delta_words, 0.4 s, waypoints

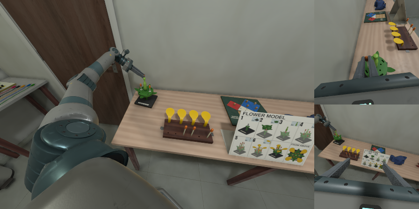R 467 35 -78, 4 62 78, 100 -2 -4, 128. L -116 431 784, 75 66 2, 2 1 -100, 13. Base. Head 39 44. Camera 1515, 0 70 72, 100 0 0

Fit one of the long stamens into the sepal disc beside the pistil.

R tipaway 0 L left 1 down 9 near 2 tipnear 2 close 13
